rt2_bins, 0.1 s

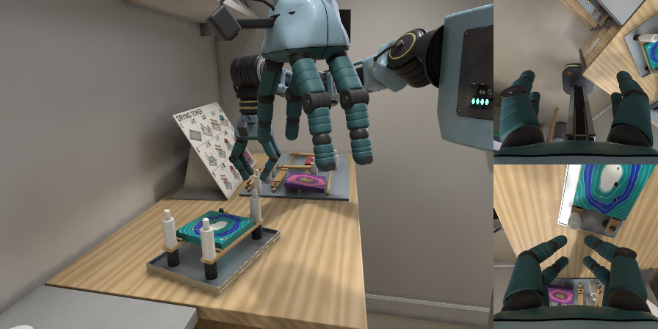R 409 -345 154, 0 0 -100, 81 -59 0, 23, tips 19 -20 131, 19 20 131, -19 19 131, -19 -19 131. L 498 41 302, 0 0 -100, 0 -100 0, 112, tips 19 66 131, 19 -66 131, -19 -66 131, -19 66 131. Base. Camera 666 341 372, -31 -91 -26, -94 34 -6

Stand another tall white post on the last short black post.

0 119 113 128 128 128 128 210 128 128 128 128 128 128 128 127 128 128 128 128 128 128 128 128 128 128 0 128 128 128 128 128 128 128 128 128 128 128 128 128 128 128
